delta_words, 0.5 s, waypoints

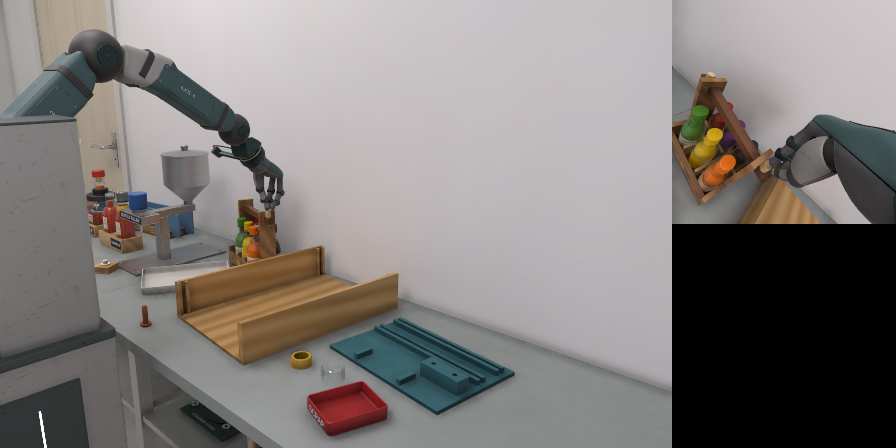R -177 343 1460, 0 100 0, 67 -1 74, 0, tips 15 41 124, 24 50 126, 6 50 125. Base. Camera 555, 0 26 97, 100 0 0

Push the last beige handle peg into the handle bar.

R down 6 tipaway 0t500503499i499498499m500498499
